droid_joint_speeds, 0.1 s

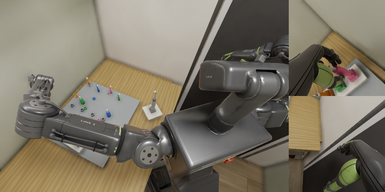R joints 68 105 -27 136 -69 79 -156, 285 -318 350, 0 0 -100, 96 29 0, 96, tips 15 -12 123, 21 106 124, 4 106 125, -13 107 122, -28 104 102. L joints -48 121 13 73 91 -82 125, 392 643 157, -1 0 -100, 55 -84 -1, 28, tips 15 -25 125, 24 -68 125, 6 -68 125, -10 -40 66, -22 -39 59. Torso joints 419. Base. Camera -83 285 848, 54 -22 -81, -31 -95 5

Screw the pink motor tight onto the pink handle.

[0.00, 0.00, 0.00, 0.00, 0.00, 0.00, 0.00, 0.00, 0.000, 0.000, 0.000, 0.000, 0.000, 0.000, 0.000, 0.000, 0.000, 0.000, 0.000, 0.000, 0.000, 0.000, 0.000, -0.03, 0.00, 0.01, -0.02, 0.01, 0.01, 0.00, 0.80, 0.000, 0.000, 0.000, 0.000, 0.000, 0.000, 0.000, 0.000, 0.000, 0.000, 0.000, 0.000, 0.000, 0.000, 0.000, 0.000, 0.000, 0.000, 0.00]
